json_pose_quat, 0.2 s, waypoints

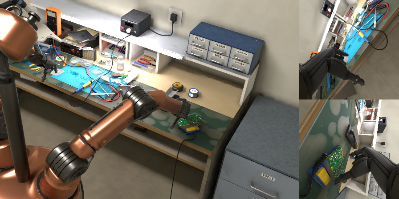R 690 -340 63, 50 -37 -78, 59 81 0, 58, tips 12 -10 103, 13 85 105, 5 36 61, -9 33 54. L 504 323 133, -1 15 -99, -100 0 1, 59, tips 13 9 104, 13 -88 104, 5 -37 62, -9 -34 55. Camera -687 -818 1246, 71 35 -61, 49 -87 7
{"right": {"position": [0.690, -0.340, 0.063], "rotation": [0.312, 0.294, 0.897, -0.101], "gripper": 0.058, "thumb": [0.012, -0.010, 0.103], "index": [0.013, 0.085, 0.105], "middle": [0.005, 0.036, 0.061], "ring": [-0.009, 0.033, 0.054]}, "left": {"position": [0.504, 0.323, 0.133], "rotation": [0.051, -0.705, 0.704, 0.059], "gripper": 0.059, "thumb": [0.013, 0.009, 0.104], "index": [0.013, -0.088, 0.104], "middle": [0.005, -0.037, 0.062], "ring": [-0.009, -0.034, 0.055]}}

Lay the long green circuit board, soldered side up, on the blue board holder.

{"right": {"position": [0.665, -0.335, 0.099], "rotation": [0.312, 0.295, 0.898, -0.101], "gripper": 0.057, "thumb": [0.012, -0.009, 0.103], "index": [0.013, 0.087, 0.104], "ring": [-0.009, 0.034, 0.055]}, "left": {"position": [0.503, 0.323, 0.133]}}
